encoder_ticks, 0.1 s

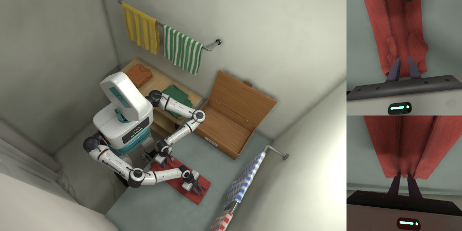R joints 88 -8 -115 57 -112 49 -105, 639 94 834, 54 14 -83, -14 99 7, 24. L joints 82 27 -99 125 68 -83 109, 341 54 845, 15 -5 -99, 14 -99 7, 27. Torso joints 355. Base. Camera 658 -278 2303, -33 39 -86, 71 70 5
3044,1960,735,2696,778,2606,848,24,2982,2354,921,3471,2821,1109,3289,27,355,0,0,2048

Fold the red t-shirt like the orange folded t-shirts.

3066,1976,752,2717,800,2616,832,37,3004,2328,942,3458,2861,1077,3291,38,355,0,0,2048
